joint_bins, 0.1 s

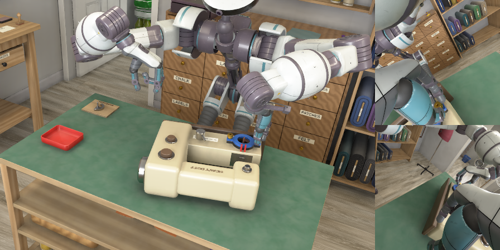R joints 121 38 -56 95 116 -95 -42, 690 -91 212, 0 0 -100, -27 96 0, 26, tips 21 26 153, 22 90 154, 9 54 93. L joints 158 45 -122 87 136 -113 -138, 674 325 138, -2 1 -100, 100 6 -2, 9, tips 21 -41 153, 34 -69 155, 9 -71 155. Torso joints 278. Base. Camera 1873 537 874, -80 -31 -52, -41 91 8

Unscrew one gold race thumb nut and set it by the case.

128 128 128 128 128 128 128 57 128 128 128 128 128 128 128 128 128 123 137 137 129 134 142 164 0 128 127 127 128 129 127 128 129 128 128 128 128 128
